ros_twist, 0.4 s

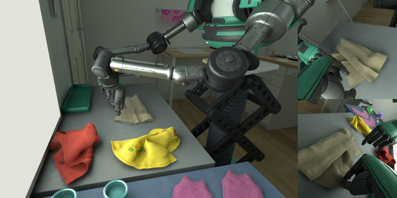R 543 -92 749, 0 -1 -100, -27 96 0, 0, tips 15 40 125, 16 53 126, 6 45 63, -10 42 56, -22 42 51. L 518 87 780, 0 1 -100, 31 95 1, 22, tips 15 -21 124, 15 -72 125, 6 -43 74, -10 -40 66, -22 -39 60. Base. Camera 562 718 1089, -22 -89 -39, -97 23 2

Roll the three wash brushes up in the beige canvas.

right_twist: {linear: {x: 0.013, y: -0.043, z: 0.002}, angular: {x: 0.00, y: 0.00, z: -0.36}}
right_gripper: {position: 0.000}
right_thumb: {thumb_x: 0.000, thumb_y: 0.000, thumb_z: 0.000}
right_index: {index_x: 0.000, index_y: 0.000, index_z: 0.000}
right_middle: {middle_x: 0.000, middle_y: 0.000, middle_z: 0.000}
right_ring: {ring_x: 0.000, ring_y: 0.000, ring_z: 0.000}
right_little: {little_x: 0.000, little_y: 0.000, little_z: 0.000}
left_twist: {linear: {x: -0.005, y: -0.060, z: -0.031}, angular: {x: 0.00, y: 0.01, z: -0.08}}
left_gripper: {position: 0.021}
left_thumb: {thumb_x: 0.000, thumb_y: 0.000, thumb_z: 0.000}
left_index: {index_x: 0.000, index_y: 0.000, index_z: 0.000}
left_middle: {middle_x: 0.000, middle_y: 0.000, middle_z: 0.000}
left_ring: {ring_x: 0.000, ring_y: 0.000, ring_z: 0.000}
left_little: {little_x: 0.000, little_y: 0.000, little_z: 0.000}
cmd_vel: {linear: {x: 0.000, y: 0.000}, angular: {z: 0.000}}
